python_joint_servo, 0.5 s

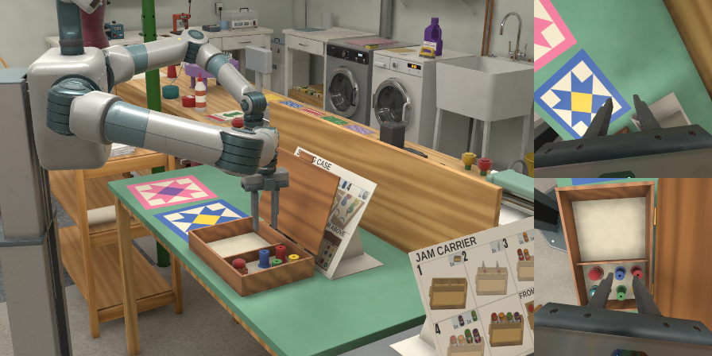R joints 80 26 -98 103 -102 80 -23, 564 -85 131, -1 0 -100, 98 20 -1, 45. L joints 99 47 -124 105 89 -62 -37, 575 307 142, 0 0 -100, 100 -6 0, 48. Torso joints 812. Base. Camera 346 -1850 913, 12 93 -34, 99 -13 0
right.servo_j([1.399, 0.461, -1.715, 1.796, -1.772, 1.396, -0.406])
right.gripper.move(0.045)
left.servo_j([1.726, 0.825, -2.160, 1.838, 1.545, -1.088, -0.642])
left.gripper.move(0.048)
torso.move(0.812)
base.move(0.000, 0.000, 0.000)

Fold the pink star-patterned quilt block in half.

right.servo_j([1.400, 0.401, -1.680, 1.737, -1.763, 1.424, -0.151])
